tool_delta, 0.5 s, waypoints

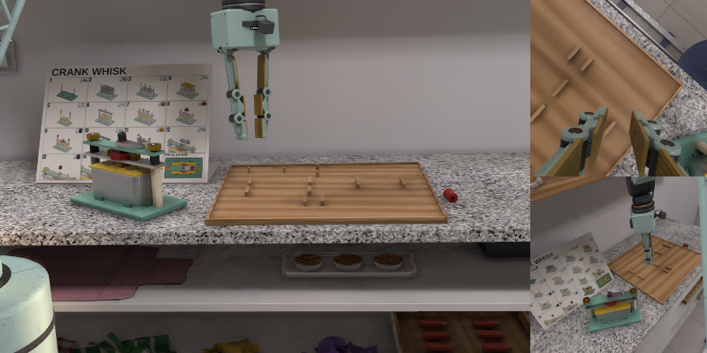R -41 326 1544, 2 99 -14, -87 -5 -49, 33. Base. Camera 492, -1 27 96, 100 3 0

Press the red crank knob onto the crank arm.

R591333553496513530500 B500500500
